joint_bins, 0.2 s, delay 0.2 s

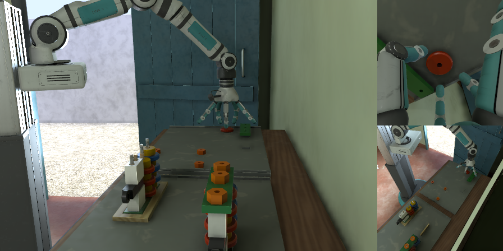R joints -1 62 71 0 47 -67, 714 7 49, 0 0 -100, 38 92 0, 78, tips 0 -47 147, 111 -36 131, 28 38 146, -28 38 146, -111 -36 131. Torso joints 771. Base. Camera 213 -1340 358, 24 95 -22, 97 -25 -3

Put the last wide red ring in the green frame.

128 128 129 128 128 128 126 128 128 128 128 128 128 128 128 128 128 128 128 128 128 128 128 128 128 128
